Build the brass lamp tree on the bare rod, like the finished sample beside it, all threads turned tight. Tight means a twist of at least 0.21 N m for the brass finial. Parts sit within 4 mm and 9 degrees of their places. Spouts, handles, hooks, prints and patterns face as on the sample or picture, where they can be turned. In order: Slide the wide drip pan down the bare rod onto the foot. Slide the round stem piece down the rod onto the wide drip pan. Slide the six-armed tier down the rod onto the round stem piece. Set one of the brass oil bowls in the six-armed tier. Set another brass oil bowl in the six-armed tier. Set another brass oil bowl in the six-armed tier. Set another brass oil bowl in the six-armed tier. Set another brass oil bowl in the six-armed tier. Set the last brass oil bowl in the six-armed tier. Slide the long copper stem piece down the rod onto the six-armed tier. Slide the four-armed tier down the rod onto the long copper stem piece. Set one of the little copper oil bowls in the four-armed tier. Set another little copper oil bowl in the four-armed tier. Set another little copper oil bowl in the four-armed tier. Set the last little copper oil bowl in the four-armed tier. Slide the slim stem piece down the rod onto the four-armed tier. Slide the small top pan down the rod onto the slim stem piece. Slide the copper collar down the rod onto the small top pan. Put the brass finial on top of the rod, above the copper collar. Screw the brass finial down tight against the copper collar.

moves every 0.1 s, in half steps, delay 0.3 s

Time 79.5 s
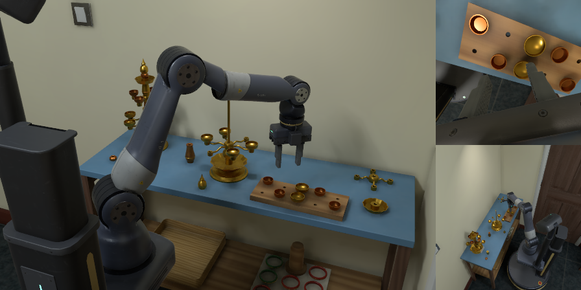C528 R554670527500600500598500519050e479583497

R507534490
R501514498
R498504499
hold
hold
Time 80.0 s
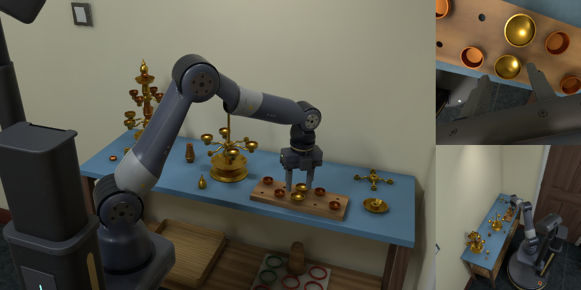C528 R560684519500600500599500515050e487588495

R500510500
R500522500
R499532502
R499534502
R500524500
R500510500
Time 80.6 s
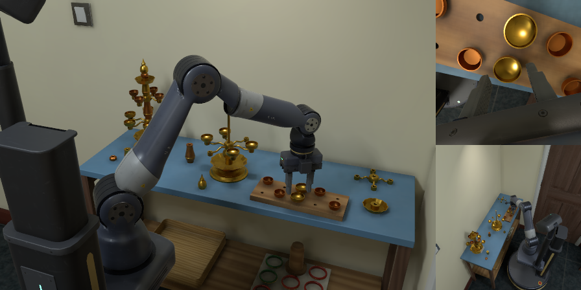C528 R560687519500600500599500515050e489589496

R498502499
hold
hold
R500498500500500500460
R500498500500500500460
